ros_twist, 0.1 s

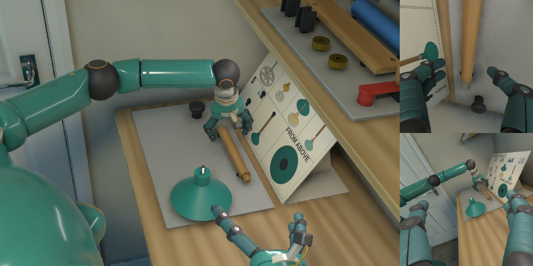R 358 -239 304, 49 87 -10, 81 -49 -32, 126, tips 0 -75 146, 12 74 147, -12 74 147. L 680 172 66, 24 11 -96, -91 39 -18, 71, tips 0 45 146, 12 -43 146, -12 -44 147. Base. Camera -92 -597 944, 51 59 -63, 77 -63 3

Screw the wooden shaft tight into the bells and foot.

right_twist: {linear: {x: 0.000, y: 0.000, z: 0.000}, angular: {x: 0.00, y: 0.00, z: 0.00}}
right_gripper: {position: 0.126}
right_thumb: {thumb_x: 0.000, thumb_y: 0.000, thumb_z: 0.000}
right_index: {index_x: 0.000, index_y: 0.000, index_z: 0.000}
right_middle: {middle_x: 0.000, middle_y: 0.000, middle_z: 0.000}
left_twist: {linear: {x: 0.014, y: 0.002, z: -0.084}, angular: {x: 0.00, y: 0.00, z: 0.00}}
left_gripper: {position: 0.057}
left_thumb: {thumb_x: 0.000, thumb_y: -0.011, thumb_z: 0.001}
left_index: {index_x: 0.000, index_y: 0.049, index_z: 0.000}
left_middle: {middle_x: 0.000, middle_y: 0.047, middle_z: 0.000}
cmd_vel: {linear: {x: 0.000, y: 0.000}, angular: {z: 0.00}}
